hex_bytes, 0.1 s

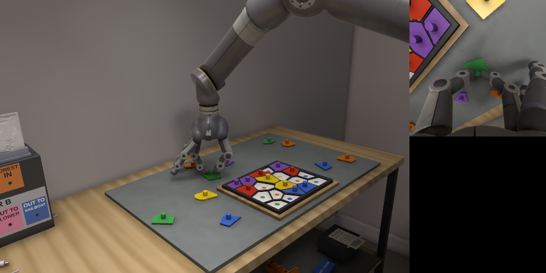R 2 446 1001, 0 100 0, -100 0 9, 10, tips 0 -18 176, 30 112 167, 0 15 178, -30 114 166. Base. Camera 487, -1 32 95, 100 4 0

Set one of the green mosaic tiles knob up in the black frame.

8077F57A680180081CFFF800800800800800800800800800800800800800800800
